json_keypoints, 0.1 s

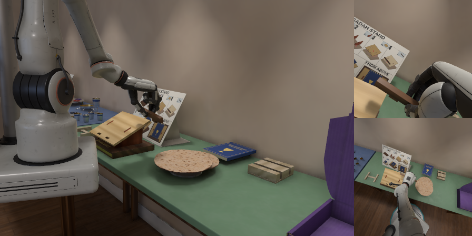R 412 361 205, 30 18 -94, 92 22 34, 11, tips 21 51 176, 33 83 178, 9 83 177, -14 61 80, -31 60 72. Base. Camera 169 -770 419, 31 93 -20, 95 -31 4
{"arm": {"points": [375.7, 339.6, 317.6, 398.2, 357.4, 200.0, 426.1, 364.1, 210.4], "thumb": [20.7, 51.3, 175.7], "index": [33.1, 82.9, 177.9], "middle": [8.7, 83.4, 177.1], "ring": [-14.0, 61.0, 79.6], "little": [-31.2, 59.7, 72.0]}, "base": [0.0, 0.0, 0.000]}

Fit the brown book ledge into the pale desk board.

{"arm": {"points": [324.4, 380.1, 307.6, 351.7, 400.4, 192.1, 369.7, 405.8, 199.0], "thumb": [22.7, 70.3, 169.7], "index": [31.6, 73.1, 173.9], "middle": [7.9, 74.5, 173.4], "ring": [-14.2, 61.3, 79.4], "little": [-30.7, 59.7, 72.0]}, "base": [0.1, 0.1, 0.000]}
